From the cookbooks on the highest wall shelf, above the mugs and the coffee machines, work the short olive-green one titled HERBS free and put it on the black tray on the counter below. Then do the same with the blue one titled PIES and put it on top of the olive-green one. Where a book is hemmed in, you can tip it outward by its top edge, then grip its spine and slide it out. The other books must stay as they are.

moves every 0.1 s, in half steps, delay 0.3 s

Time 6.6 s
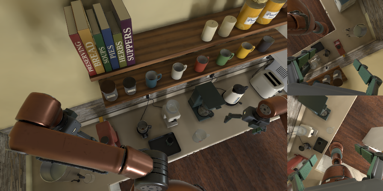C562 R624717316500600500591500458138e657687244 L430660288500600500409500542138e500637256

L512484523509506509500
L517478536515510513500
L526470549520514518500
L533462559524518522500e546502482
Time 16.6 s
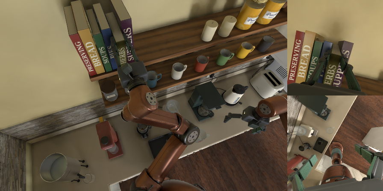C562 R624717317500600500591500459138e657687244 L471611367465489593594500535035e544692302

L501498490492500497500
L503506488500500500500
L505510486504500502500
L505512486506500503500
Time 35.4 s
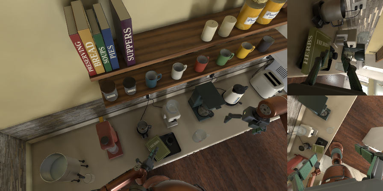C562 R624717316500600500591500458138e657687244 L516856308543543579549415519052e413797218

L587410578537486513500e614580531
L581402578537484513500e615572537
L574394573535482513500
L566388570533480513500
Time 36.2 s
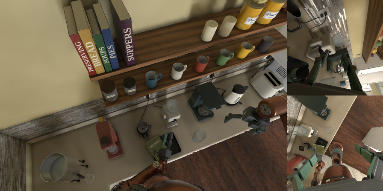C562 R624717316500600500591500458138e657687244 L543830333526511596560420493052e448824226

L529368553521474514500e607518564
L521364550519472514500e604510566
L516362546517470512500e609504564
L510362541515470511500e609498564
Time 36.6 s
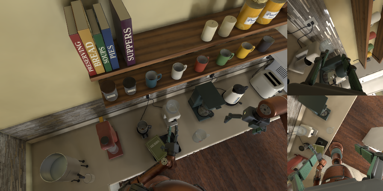C562 R624717316500600500591500458138e657687244 L551812343514499599567426490052e465829234

L503360536511470511500e609492564
L495360534509470511500e608486566
L489362531507470511500e604480566
L483366527505470511500e602472566
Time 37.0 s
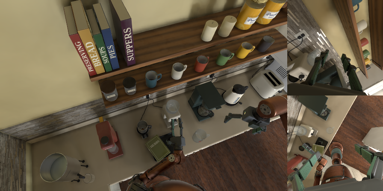C562 R624717316500600500591500458138e657687244 L554793350501491600572431493052e482830245

L478364522501468510500e602464568
L474362520497468510500e606456570
L468360517495470510500e606448572
L464360517491470509500e606440574
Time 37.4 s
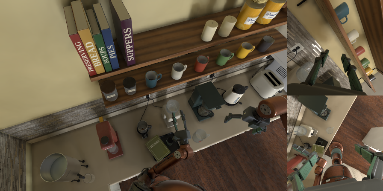C562 R624717316500600500591500458138e657687244 L553769356483485597577437504052e498828255

L461358512489472509500e601430576
L459358512487474509500e599420579
L455360510485476509500e593412579
L453360508483478508500e587404580
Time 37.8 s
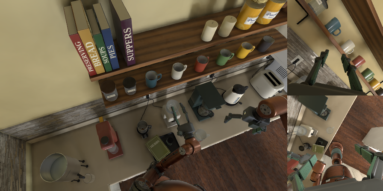C562 R624717316500600500591500458138e657687244 L548747359468486594579441518052e515820267

L451360506481482508500
L449360503481484508500
L447364503481488508500
L448368501483490508500e552382573
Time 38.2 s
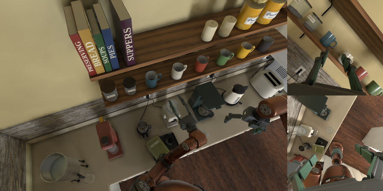C562 R624717316500600500591500458138e657687244 L541725362456492589578447534052e530807279

L446368501483494508500e540378572
L442366499483496508500e532370571
L440364498483498508500e526364567
L438364496483498508500
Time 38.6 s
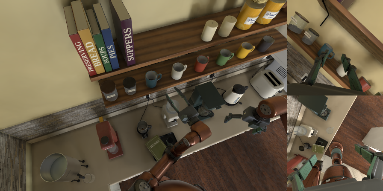C562 R624717316500600500591500458138e657687244 L534703362449499586577455545052e542789291

L434366494485500509500e528360541
L432366492487502509500e532358525
L431370490487504509500
L431372488489504509500
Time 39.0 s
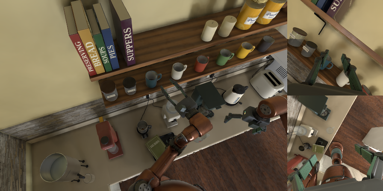C562 R624717316500600500591500458138e657687244 L524682362447505585578463551052e546767302

L429378487489504509500
L427382487491506507500e495368512
L423384487491506509500e498366500
L423382485491508509500
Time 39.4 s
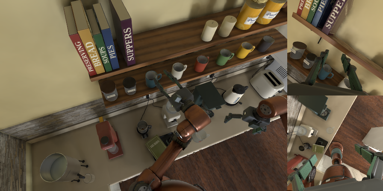C562 R624717316500600500591500458138e657687244 L515664361448509585580470552052e550745306

L419382481493508511500
L418380478493510511500
L413382480495512512500
L411382480497512514500
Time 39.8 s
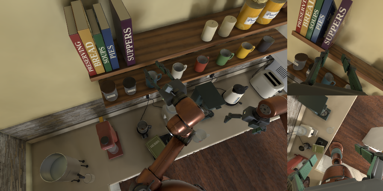C562 R624717316500600500591500459138e657687244 L504645360450512586582477552052e549723308

L409382480499514514500
L412382478499514516500
L418386478501514516500e427388483
L424392479501514516500e427398481
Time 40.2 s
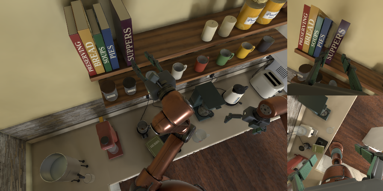C562 R624717316500600500591500458138e657687244 L489625357454514588587485547052e542702307

L431404482503514516500
L439416484503512514500
L453436488503510512500
L469456489503506508500
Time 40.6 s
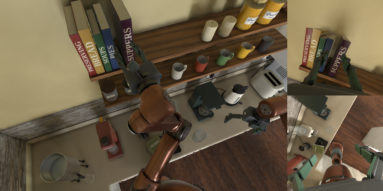C562 R624717316500600500591500458138e657687244 L476606353460511591591493541052e531683305

L484474495
hold
hold
hold
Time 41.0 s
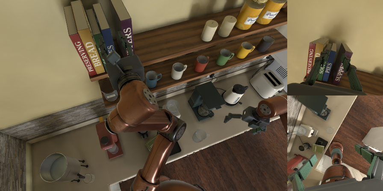C562 R624717316500600500591500458138e657687244 L468595351465508593593499535052e523672301

L498500498
hold
L497500506
L492502521
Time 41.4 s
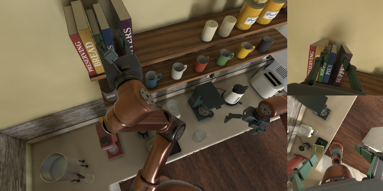C562 R624717316500600500591500458138e657687244 L467594351465507593594500535052e523671301

L484504543
L474508562
L469510575500500502500
L464510583
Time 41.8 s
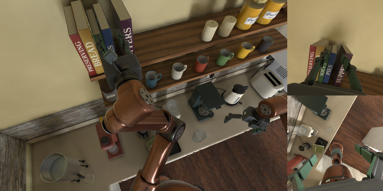C562 R624717316500600500591500458138e657687244 L467594351465507593594500535052e522672301

L466508581
L471508574
L476510560
L482510547
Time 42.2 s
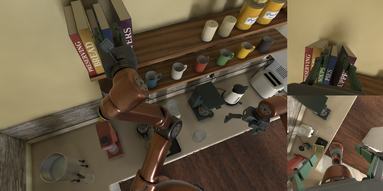C562 R624717316500600500591500458138e657687244 L462595362465507593594500535052e519673304

L487512533
L492512517
L495510508
hold
